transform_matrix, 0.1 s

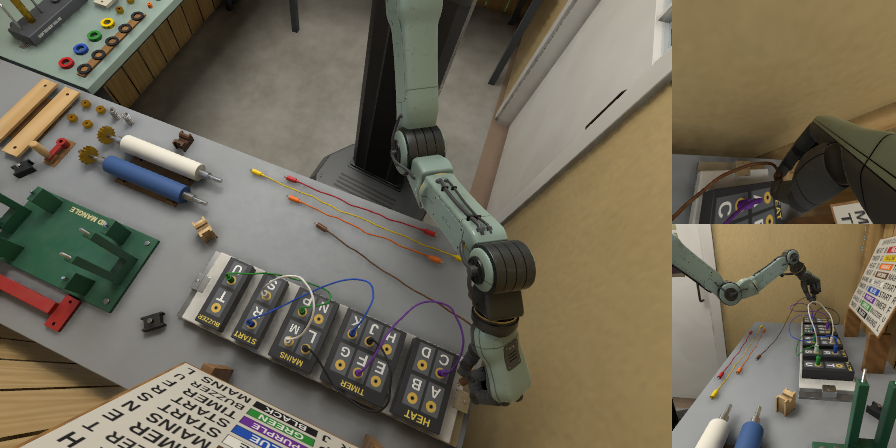R 657 475 166, 29 -12 -95, 52 85 6, 1, tips 20 41 149, 21 69 151, 8 53 78, -14 51 69. Base. Camera 789 249 852, -36 -19 -91, -50 86 2
matrix: -0.801 0.521 0.295 0.657 0.511 0.852 -0.117 0.475 -0.312 0.057 -0.949 0.166; gripper: 0.001; thumb: 0.020 0.041 0.149; index: 0.021 0.069 0.151; middle: 0.008 0.053 0.078; ring: -0.014 0.051 0.069
base: 0.000 0.000 0.000

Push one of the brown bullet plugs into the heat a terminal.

matrix: -0.740 0.631 0.233 0.667 0.633 0.770 -0.075 0.472 -0.227 0.092 -0.970 0.166; gripper: 0.000; thumb: 0.021 0.049 0.147; index: 0.022 0.061 0.148
